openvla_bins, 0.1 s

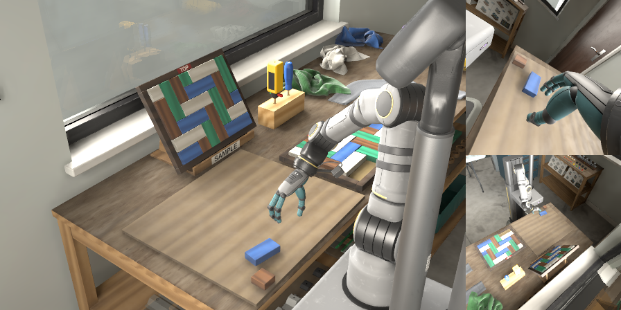R 142 152 1428, 1 92 38, -89 18 -42, 52, tips 13 7 105, 18 71 105, 3 72 105. Base. Camera 959, -3 -85 -52

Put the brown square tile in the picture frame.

119 138 113 130 120 121 163 128 128 128 128 128 128 128 128 128 128 128 128
